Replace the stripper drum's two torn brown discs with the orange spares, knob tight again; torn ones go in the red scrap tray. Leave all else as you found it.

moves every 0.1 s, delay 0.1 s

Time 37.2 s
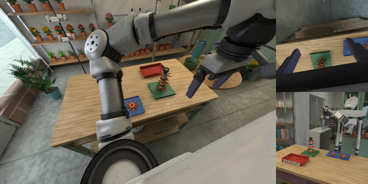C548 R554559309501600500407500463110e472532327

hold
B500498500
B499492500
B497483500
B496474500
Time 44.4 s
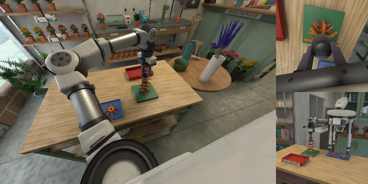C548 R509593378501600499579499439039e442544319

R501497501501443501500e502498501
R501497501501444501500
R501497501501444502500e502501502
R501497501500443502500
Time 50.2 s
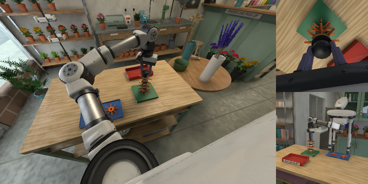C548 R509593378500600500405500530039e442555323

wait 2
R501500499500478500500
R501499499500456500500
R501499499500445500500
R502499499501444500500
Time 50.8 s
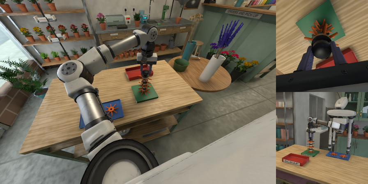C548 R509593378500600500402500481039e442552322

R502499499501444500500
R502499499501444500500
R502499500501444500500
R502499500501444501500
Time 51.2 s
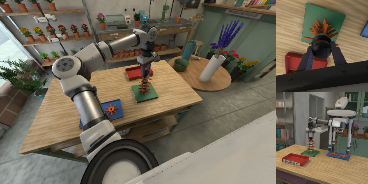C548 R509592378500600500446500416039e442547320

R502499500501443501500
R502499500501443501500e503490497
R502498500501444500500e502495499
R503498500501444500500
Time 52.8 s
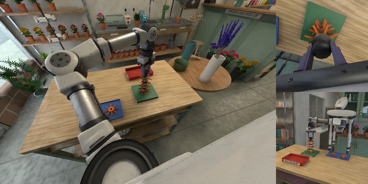C548 R509592378501600500547499588039e442543318

R501497501500444502500
R500496501500447501500
R500497500499466501500
R500497500499487501500
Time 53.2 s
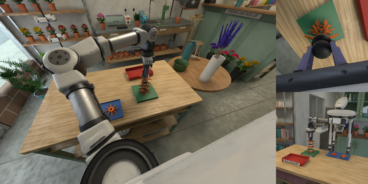C548 R509592378500600500481500598039e443539317

hold
hold
R500497500499500501513
hold
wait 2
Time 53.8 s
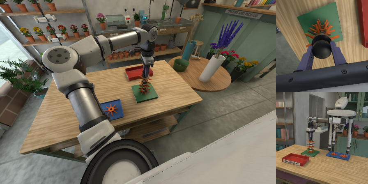C548 R509592378500600500479500598049e443539317

hold
R500500500500500500500
R500500500500503500500
R500500500500522500500
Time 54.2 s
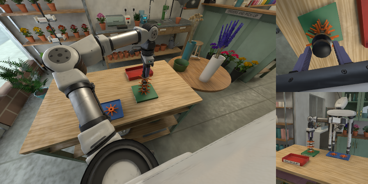C548 R510592378500600500479500598052e443539317

R500500500500543500500
R500501500500553500500
R500501500499555500500e498518507
R500500500499556500500
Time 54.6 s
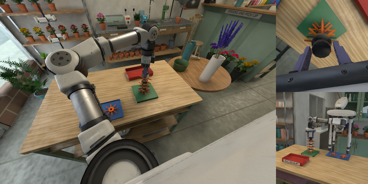C548 R510592378500600500538500592052e442545319

R500500500500556500500
R500500500500555500500
R501501500499555500500
R500501500499556500500
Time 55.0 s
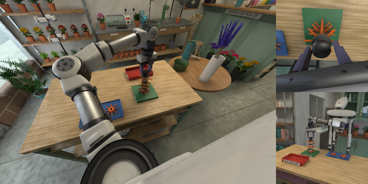C548 R510592378500600500593500537052e442550322

R500501500500556499500e499505501
R499500500500555500500e499499499
R500500500500555500500
R501500500500556500500e500503501
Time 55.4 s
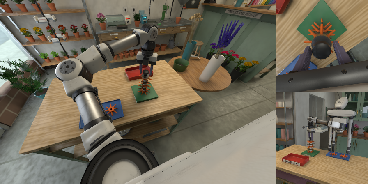C548 R509592378500600500591500458052e442552322

R500501500499556500500e500497499
R499500500499555500500
R500500500500555500500
R500501500500556500500e500498499
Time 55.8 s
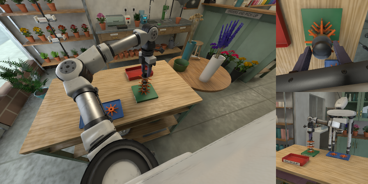C548 R509592378500600500533500406052e442553322

R500500500499556500500
R500499500499555500500
R500501500499555500500e500500500
R500501500500556500500e499494497
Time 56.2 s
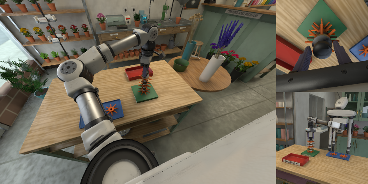C548 R510592378500600500454500411052e442553322

R500499500500556499500
R500500500499555500500e500504501
R500501500499555500500e501497500
R500501500500556500500
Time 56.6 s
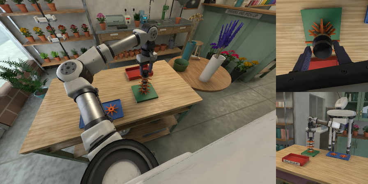C548 R510592378500600500404500471052e442552322

R500500500500552500500
R500500500500533500500
R500500500500513500500
R500500500
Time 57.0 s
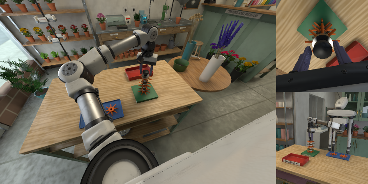C548 R510592378500600500405500530052e442554322

R500500500500500500460
R500500500500499500460
R500500500500499500460
hold
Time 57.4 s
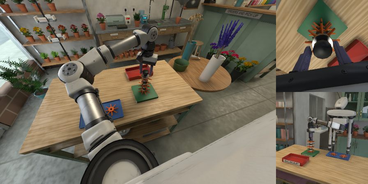C548 R509592378500600500405500530042e442554323

R500500500500500500460
R501500500500500500490
R501500500500500500490
R501500500500500500490
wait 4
R501500500500478500500
R501500500500456500500
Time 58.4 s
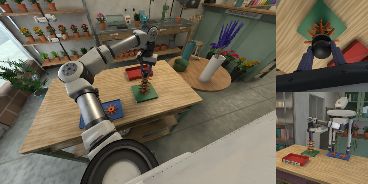C548 R509592378500600500404500527039e442553322

R501499500500445500500e501484495
R502499500500444500500
R502499500501444500500
R502499500501445500500
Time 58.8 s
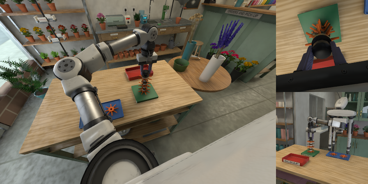C548 R509592378500600500412500452039e442547320

R502499500501444500500
R502499500501444500500
R502499500501444501500e502492498
R502499500501445501500e502497500
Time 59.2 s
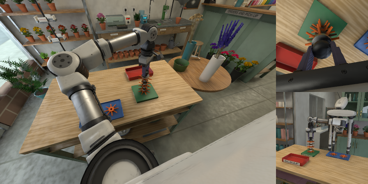C548 R509592378500600500474500403039e442543319

R502499500501445501500e502498500
R502498500501444501500e501501501
R502498501501444501500
R502498501501444501500e501498500
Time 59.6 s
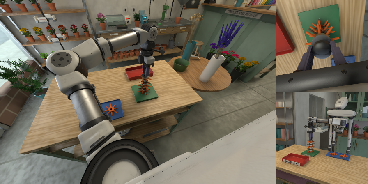C548 R509592377500600499552499414039e442543318

R502498501501444501500e501500501
R502498501501445501500
R502498501501445501500e502499501
R502498501501444501500e502499501
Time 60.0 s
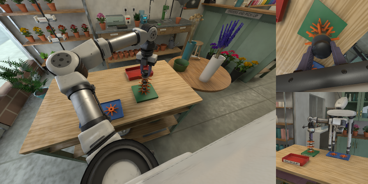C548 R509592377501600499597499478039e442543318

R502497501501444502500e502501502
R501497501501444502500e503499502
R501497501500444502500
R501497501500444502500e503498501
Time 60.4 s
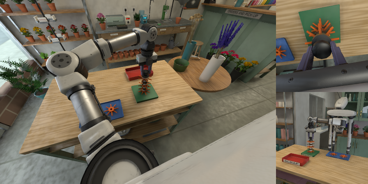C548 R509592377501600500583499555039e442543318

R501497501500445502500
R501497501500445502500e504495500
R501497501500444501500e503500502
R501497501500448501500
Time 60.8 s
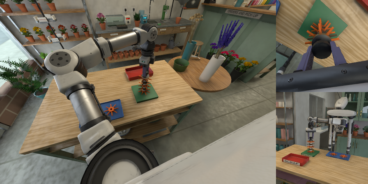C548 R509592378501600500518499598039e442542318

R501497500500467501500
R501497500500487501500
hold
hold
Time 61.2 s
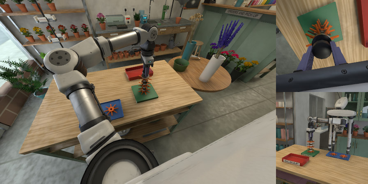C548 R509592378500600500479500598039e443541318

R501497500499500501513
hold
hold
hold
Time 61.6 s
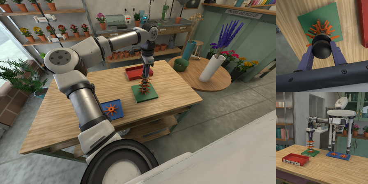C548 R510591378500600500478500598052e443541318

R500498500
R499500500500500500500
R499500500500504500500
R500500500500523500500
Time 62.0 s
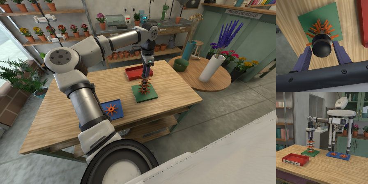C548 R510591378500600500480500598052e443541318

R500500500500543500500e498515506
R500500500500553500500
R500501500499555500500
R500501500499555500500
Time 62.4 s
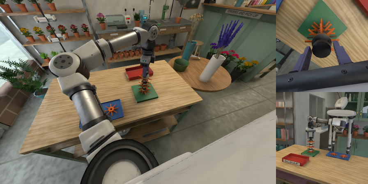C548 R510591378500600500547500588052e442546320

R500500500500556500500
R500500500500556500500
R500500500500555500500
R501501500499555500500e500503501
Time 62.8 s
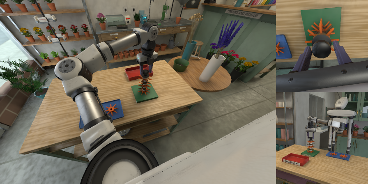C548 R510591378500600500596500527052e442551322

R500501500499556500500
R500500500500556500500
R500500500500555499500e499499499
R500500500499555500500e500493498
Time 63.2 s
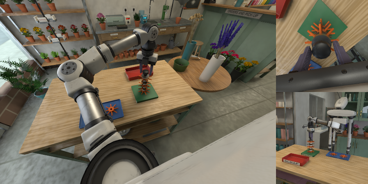C548 R510591378500600500586500449052e442552322

R500500500499555500500
R500501500500556500500e500505502
R500501501500556500500e499497498
R500500500499556500500
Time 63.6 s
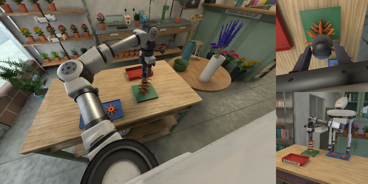C548 R510592378500600500523500403052e442552322

R500499499499555500500
R500501500499555500500e500498499
R500501501500555500500
R500499500500556500500
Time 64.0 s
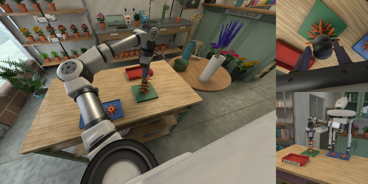C548 R510592378499600500446500416052e442552322

R500500500499556500500e499500499
R500501500499556500500e500494498
R500500500500555500500
R500500500499555500500e499503500
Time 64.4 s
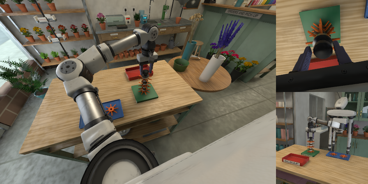C548 R510592378500600500402500481052e442552322

R500501500499552500500e500495498
R500500500500533500500
R500500500500513500500
R500500500
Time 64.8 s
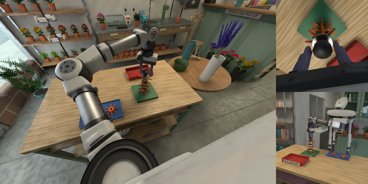C548 R510592378500600500405500530052e442551322

R500500500500500500460
R500500500500499500460
R500499500500500500460
R500500500500500500500
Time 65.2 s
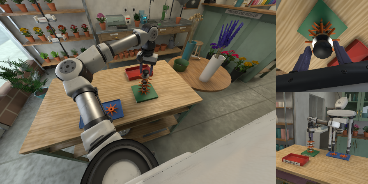C548 R510592378500600500405500530044e442551322

R500500500500500500460
R501500500500500500490
R501500500500500500490
R501500500500500500490
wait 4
R501500500500478500500
